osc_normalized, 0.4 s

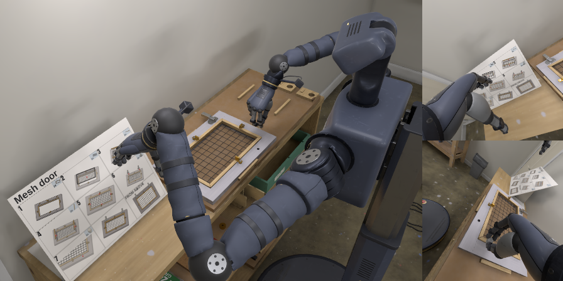R 399 -182 959, 0 0 -100, 18 98 0, 6, tips 14 36 124, 24 55 126, 6 58 125, -11 43 56, -22 42 51. L 481 374 1168, 0 0 -100, -100 0 0, 96, tips 15 12 123, 21 -106 124, 4 -106 125, -13 -107 122, -28 -104 102. Base. Camera -81 951 1954, 39 -64 -66, -85 -52 0

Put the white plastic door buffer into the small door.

[-0.155, 0.395, -0.063, -0.002, 0.010, 0.097, 1.00, 0.000, 0.000, 0.000, 0.000, 0.000, 0.000, 0.000, 0.000, 0.000, 0.000, 0.000, 0.000, 0.000, 0.000, 0.000, 0.000, 0.000, 0.000, 0.000, 0.000, 0.000, -1.00, 0.000, 0.000, 0.000, 0.000, 0.000, 0.000, 0.000, 0.000, 0.000, 0.000, 0.000, 0.000, 0.000, 0.000, 0.000, 0.000, 0.000, 0.000]
